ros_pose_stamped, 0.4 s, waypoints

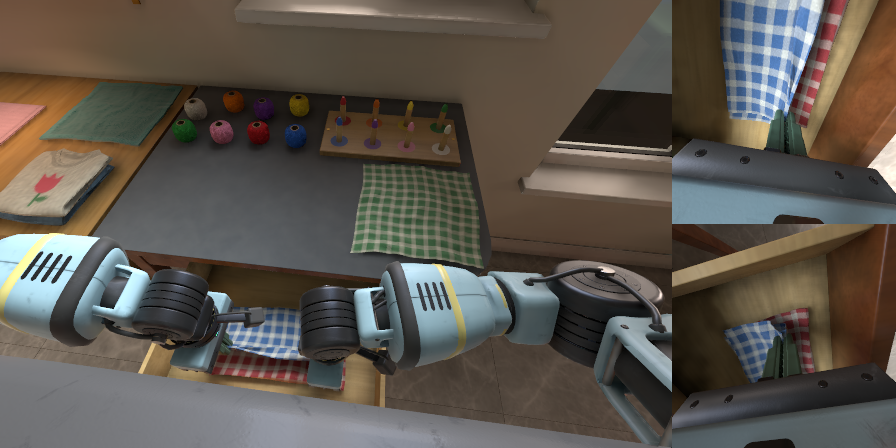R 310 33 681, -1 1 -100, -100 1 1, 2. L 310 227 681, 0 0 -100, -100 0 0, 3. Base. Head 7 54. Camera 202 9 1251, 58 7 -81, 12 -99 0
right_pose: {position: {x: 0.3102, y: 0.0328, z: 0.6815}, orientation: {x: -0.702, y: 0.712, z: 0.006, w: 0.002}}
right_gripper: {position: 0.0019}
left_pose: {position: {x: 0.3098, y: 0.2273, z: 0.6812}, orientation: {x: 0.708, y: -0.707, z: 0.000, w: 0.003}}
left_gripper: {position: 0.0027}
base: {forward: 0.0000, left: 0.0000, turn_left: 0.000}
head: {pan: 0.120, tilt: 0.950}

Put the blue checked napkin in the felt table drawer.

right_pose: {position: {x: 0.2992, y: 0.0327, z: 0.6742}, orientation: {x: -0.702, y: 0.712, z: 0.006, w: 0.001}}
right_gripper: {position: 0.0000}
left_pose: {position: {x: 0.2993, y: 0.2279, z: 0.6738}, orientation: {x: 0.707, y: -0.707, z: 0.000, w: 0.002}}
left_gripper: {position: 0.0054}
base: {forward: 0.0000, left: 0.0001, turn_left: 0.000}
